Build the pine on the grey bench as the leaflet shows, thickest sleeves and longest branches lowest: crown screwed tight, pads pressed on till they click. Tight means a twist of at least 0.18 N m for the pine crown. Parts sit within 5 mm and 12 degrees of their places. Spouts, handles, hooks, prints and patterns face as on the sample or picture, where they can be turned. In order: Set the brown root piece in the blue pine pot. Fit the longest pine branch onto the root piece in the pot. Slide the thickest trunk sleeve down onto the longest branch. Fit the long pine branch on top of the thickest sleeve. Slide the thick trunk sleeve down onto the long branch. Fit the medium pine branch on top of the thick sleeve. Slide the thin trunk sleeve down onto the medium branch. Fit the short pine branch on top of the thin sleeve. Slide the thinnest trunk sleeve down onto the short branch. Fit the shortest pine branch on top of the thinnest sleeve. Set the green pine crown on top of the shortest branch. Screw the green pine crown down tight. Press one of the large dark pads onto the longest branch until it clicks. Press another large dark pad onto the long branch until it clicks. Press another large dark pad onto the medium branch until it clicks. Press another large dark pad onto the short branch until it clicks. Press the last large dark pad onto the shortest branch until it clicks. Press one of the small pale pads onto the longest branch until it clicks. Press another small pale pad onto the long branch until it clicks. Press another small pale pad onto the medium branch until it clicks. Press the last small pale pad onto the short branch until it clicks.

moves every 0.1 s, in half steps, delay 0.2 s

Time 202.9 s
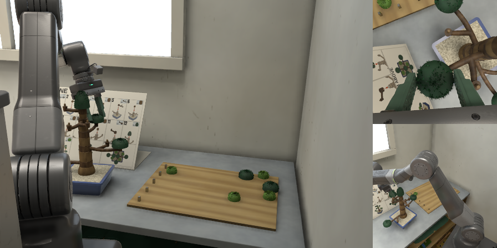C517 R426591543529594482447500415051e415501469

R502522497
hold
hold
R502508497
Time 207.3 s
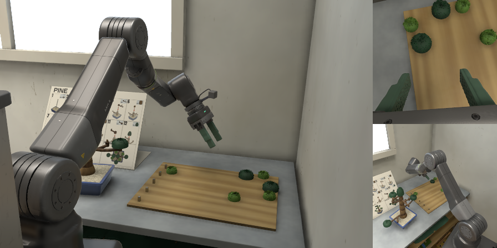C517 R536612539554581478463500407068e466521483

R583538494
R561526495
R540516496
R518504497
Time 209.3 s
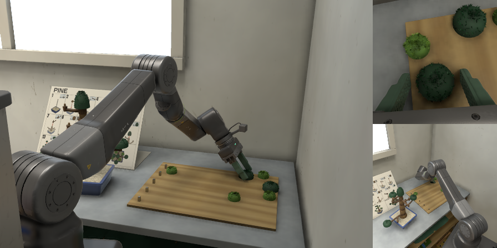C517 R559638537557579479465500406068e480541488

hold
hold
R498498499
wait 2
R498498499501500498490
R498496499
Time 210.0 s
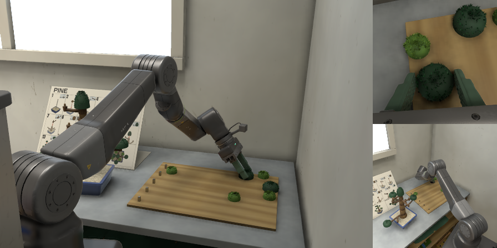C517 R559638537557579479465500406053e480541488

R498484499500500500500
R497470498
R495448497
R490430494
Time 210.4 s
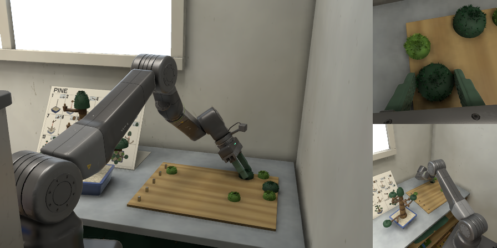C517 R559636537558579479465500406053e480539488

R471418487
R450414482
R433416476
R421426471
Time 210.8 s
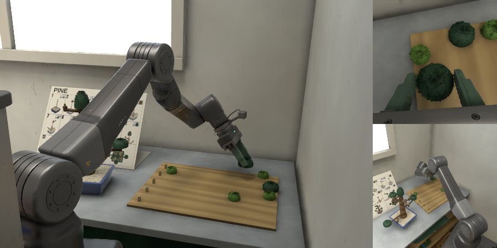C517 R555621536558579479466500406053e475526483

R414434469
R412438468
R410442467499500502500
R407446465
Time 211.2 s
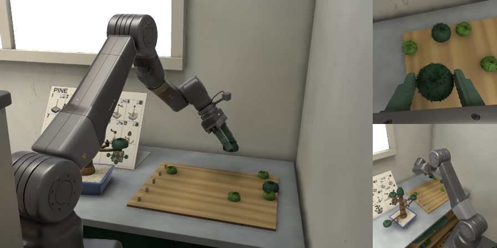C517 R539606530558579479466501406053e463509474

R404450466501502503500
R404452466
R404454466500500504500
R404456466
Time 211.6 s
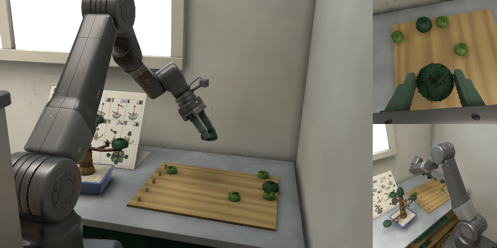C517 R519595523557580479465501406053e451497465

R404456466501500503500
R404458466501502503500
R402458465501502503500
R401460466501500503500
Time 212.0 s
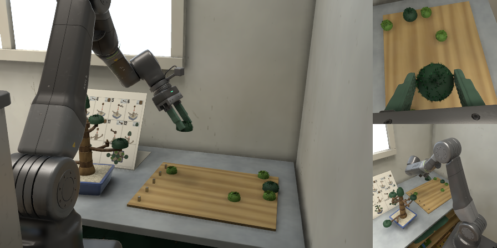C517 R498585516556581480466500406053e440488453

R400462468501500503500
R400462468
R400464468
R400464468
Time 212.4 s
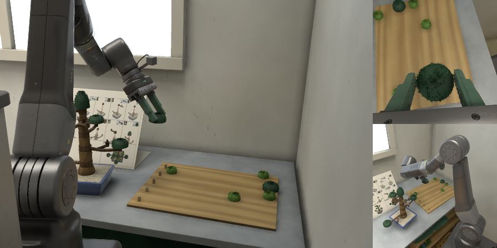C517 R477577509554582481466501406053e432482442

R399466470
R397470469
R396474470498502499500
R394478474498502496500
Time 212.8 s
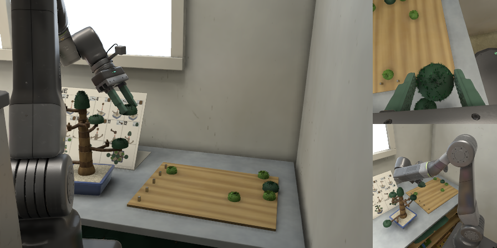C517 R455570503554582481466501406053e426479432

R394488478498500496500
R394498485
R396514498498500499500
R398528511498502499500
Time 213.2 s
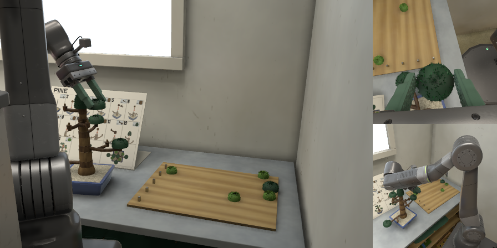C517 R433566497557580480466501406053e419479430

R408532529
R421532541500500500500
R446524542
R471514532
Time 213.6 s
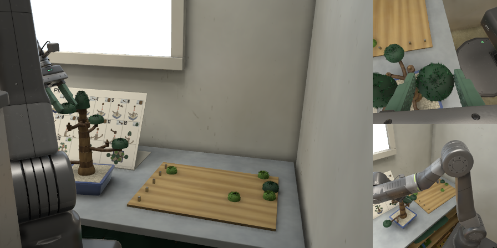C517 R412572501557579479465500406053e408484439

R492506516
hold
R503498499
hold
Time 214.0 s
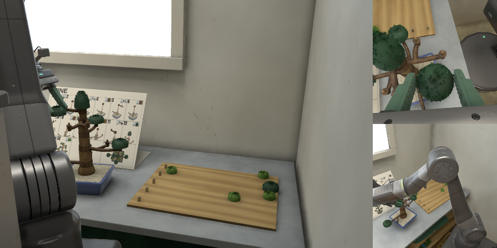C517 R406575507557579479465500406053e404487444

hold
hold
hold
R504498498
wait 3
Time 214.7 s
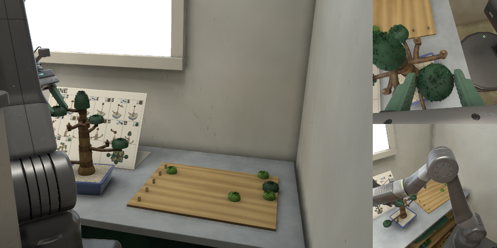C517 R407575507557579479465500406053e405487444

R513498489
R528500477
R543504463
R551508458
R540512468
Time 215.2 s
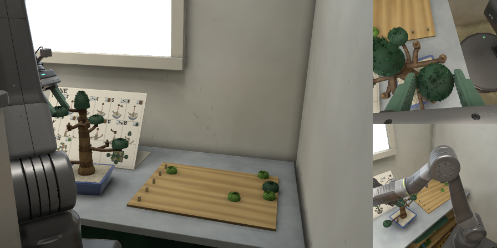C517 R410575504557579479466500406053e408485440

R523516481
R510518492
R504516498
hold
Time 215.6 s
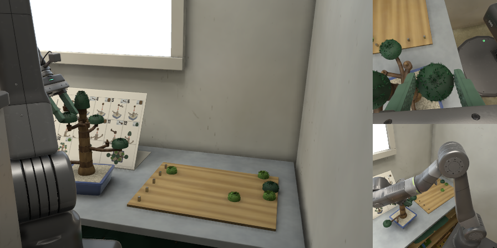C517 R417578499557579479466500406053e410483438

R501502498
hold
hold
R501508498
R501516498
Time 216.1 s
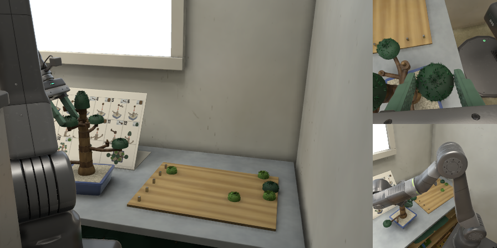C517 R417580499557579479466500406053e410483438

R501518498
R501524498
hold
hold
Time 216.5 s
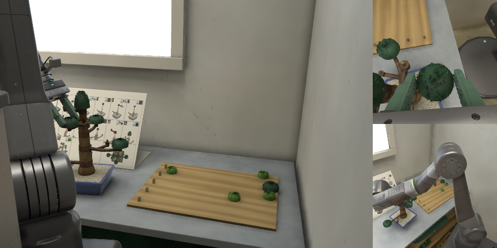C517 R418581499558578479465501406053e409484440

R501508498
R501496498
R501492498
hold
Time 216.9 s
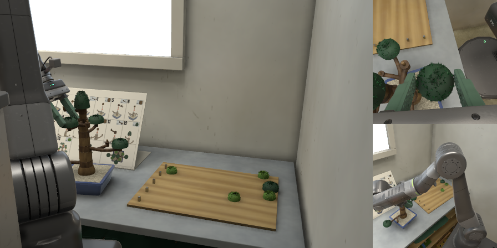C517 R418581499558579479465500406053e410484439

hold
R501494498500500500511
R501496498
R501498498
hold
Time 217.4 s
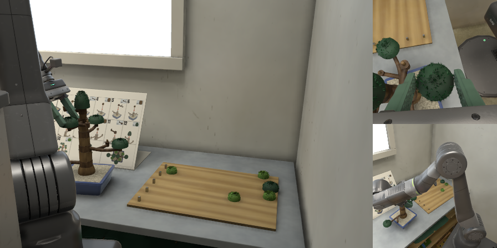C517 R418580499557579479465500406056e410483439

hold
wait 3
R499484497
R498466499
R504446498
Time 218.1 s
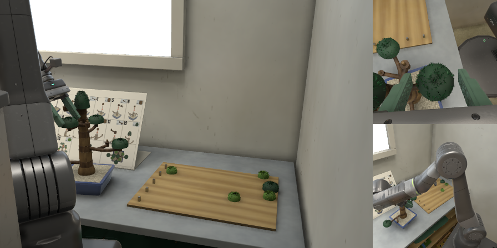C517 R418580499557579479465500406064e410483438

R515434495
R541430490
R566438484500502500505
R589456481498506499500
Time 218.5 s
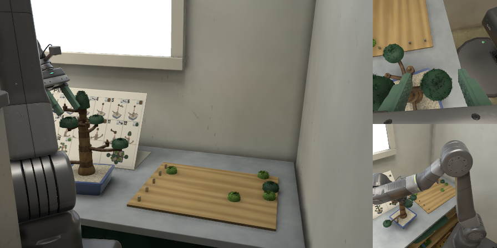C517 R419568498557579479465500406064e415480432

R599476483498510499500
R605500488500512500500
R606516491500512500500
R603528496501514498500
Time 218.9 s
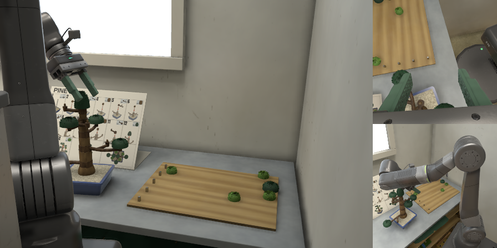C517 R438560495556579476460500408069e423477427

R601536503501514498500
R599542506501514498500
R599544510500514500500
R597546514500514500500
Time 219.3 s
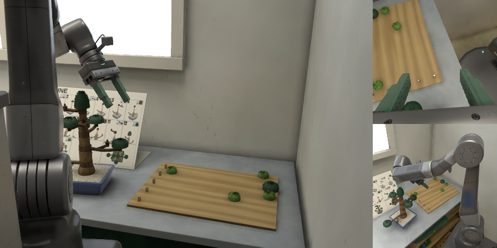C517 R460567495553579470451500413069e429478432

R596546516501514498500
R596546516501514498500
R596546516501514498500
R596546516500512500500
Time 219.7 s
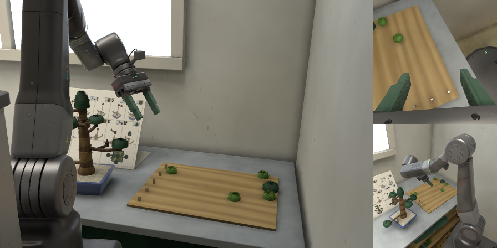C517 R481576497550579464442500419069e436483444

R596546516500512500500
R596546516501514498500
R595548517501514498500
R593548516501514498500
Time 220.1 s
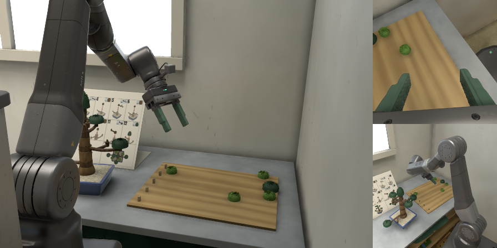C517 R502586501545579459434499425069e447490456

R593546516501514498500
R593544516501512498500
R593546516500512500500
R592546518500514500500
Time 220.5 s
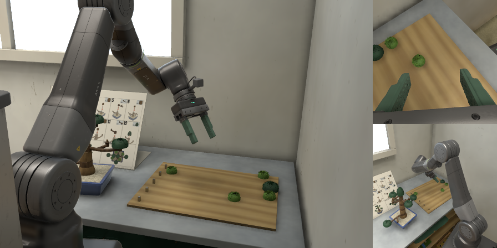C517 R522596504541579455426500433069e461501467

R592546518501514498500
R592546518501514498500
R593544516501514498500
R593546516500512500500
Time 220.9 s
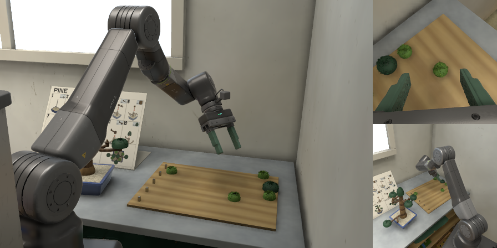C517 R543607508536579450419500441069e475517476

R590544517501510498500
R586544517501506498500
R580538515
R561530511
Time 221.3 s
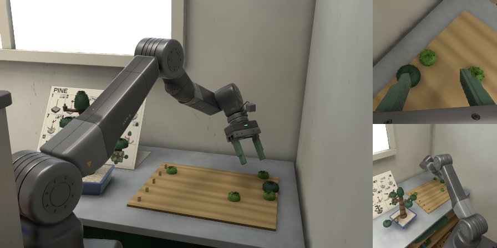C517 R563617512531579448414500448069e489538481

R538518507
R517506503
hold
hold
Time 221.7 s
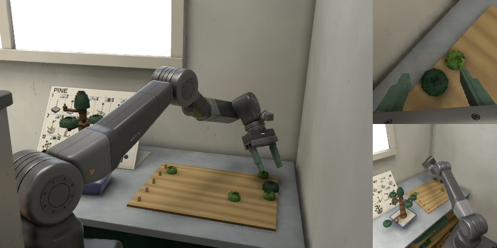C517 R575623515531579447414500449069e495550483

R497498498
R498500496
R499510495
R501526491500502500500
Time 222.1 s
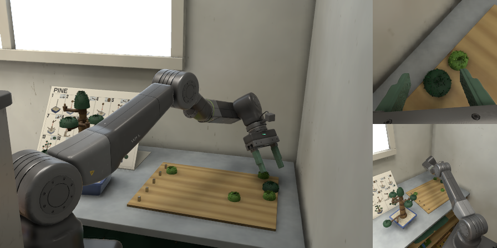C517 R575623515532579448414500448069e495550483

R501548491
R499562495
R499554497
R498536499
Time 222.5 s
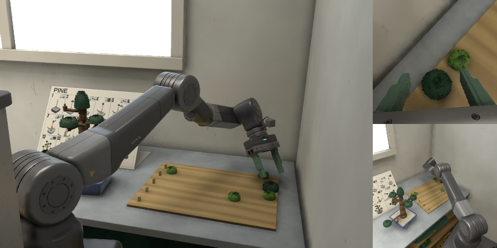C517 R576631514531579447414500449069e496555484

R498516499
hold
hold
R497496498500500500476
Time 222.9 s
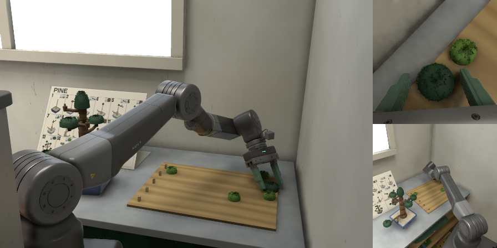C517 R576638514531579447414500449069e496559484

hold
hold
hold
hold
R499498497
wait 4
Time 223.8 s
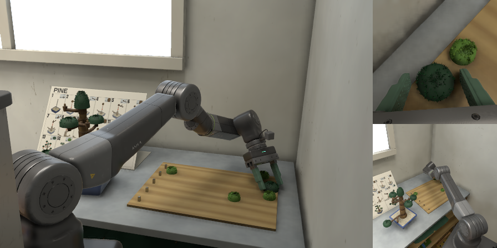C517 R576638513531579447414500449053e496558484

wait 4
R494496499
hold
hold
hold
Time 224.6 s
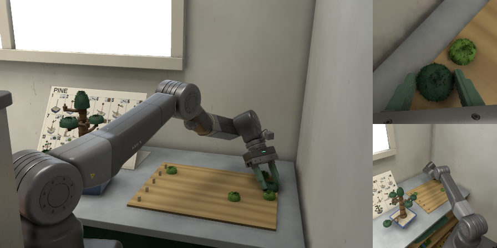C517 R575638514531579447414500449053e496558484

R498486499
R497470498
R494448499
R488434500
R469422505500498500500
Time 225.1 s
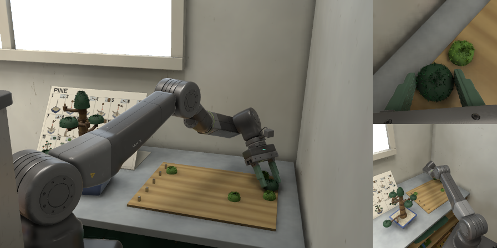C517 R575634513531579447414500449053e495554484

R445422509
R425426513500494500500
R414436516500492500500
R407444519500488500500
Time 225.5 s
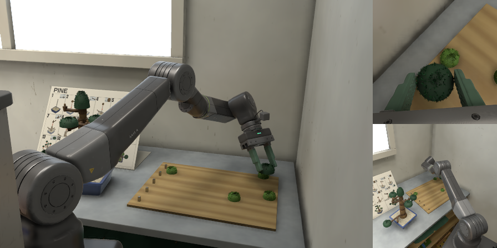C517 R567618515532579448415500448053e488538482

R404450519500486500500
R403454518500486500500
R402458520500486500500
R399462521500486500500
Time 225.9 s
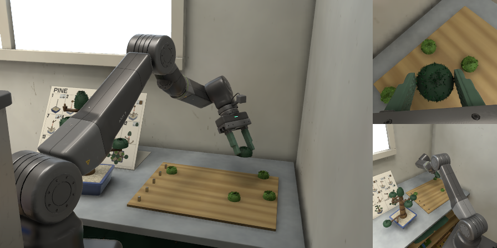C517 R547607520537579451420500440053e474522480

R399464521500484500500
R400466519499484502500
R400468519499486502500
R397468520500486500500
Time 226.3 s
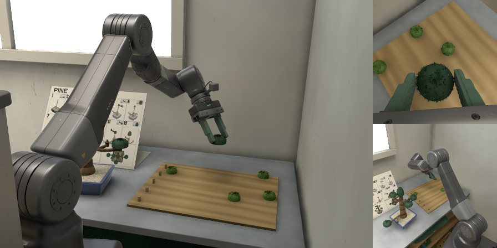C517 R526599525543579456428500431053e459512478

R397468520500486500500
R397470520500484500500
R397470520500484500500
R398468518500486500500
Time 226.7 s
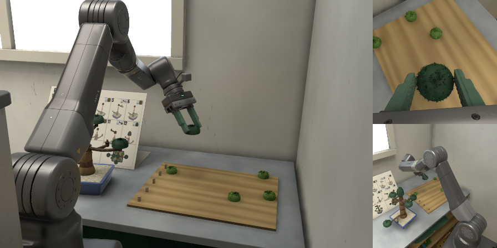C517 R504592529547579460436500423053e446505475

R398470518501486503500
R398470518501486503500
R397470515500486500500
R397470515500484500500
